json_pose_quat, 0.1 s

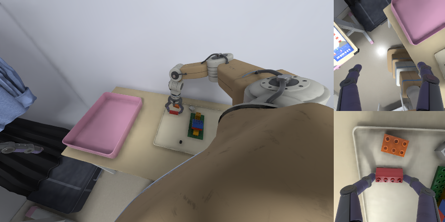R 389 -445 767, 0 0 -100, -86 -52 0, 61, tips 0 -40 146, 0 38 147. L 400 194 1090, 0 0 -100, 0 -100 0, 126, tips 0 75 146, 0 -74 147. Base. Head -45 51. Camera 74 -55 1391, 44 -44 -78, -71 -71 0
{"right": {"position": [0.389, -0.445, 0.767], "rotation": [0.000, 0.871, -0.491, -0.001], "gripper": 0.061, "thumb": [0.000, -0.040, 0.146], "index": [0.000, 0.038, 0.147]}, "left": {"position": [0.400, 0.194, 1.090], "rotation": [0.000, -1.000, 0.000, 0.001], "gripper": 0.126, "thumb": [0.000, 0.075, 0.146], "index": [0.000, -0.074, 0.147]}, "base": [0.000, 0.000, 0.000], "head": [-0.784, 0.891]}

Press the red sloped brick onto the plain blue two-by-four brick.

{"right": {"position": [0.389, -0.445, 0.768], "gripper": 0.044, "thumb": [0.000, -0.022, 0.142], "index": [0.000, 0.013, 0.140]}}
